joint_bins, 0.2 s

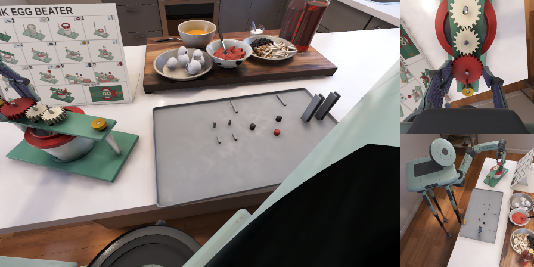R joints -55 111 70 84 70 111 -72, 729 81 153, 0 0 -100, -58 81 0, 62. Torso joints 613. Base. Head -40 50. Camera 214 -49 422, 49 -41 -77, -64 -76 0

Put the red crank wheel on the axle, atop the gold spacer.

128 128 128 129 128 128 128 159 128 128 128 128 128 128
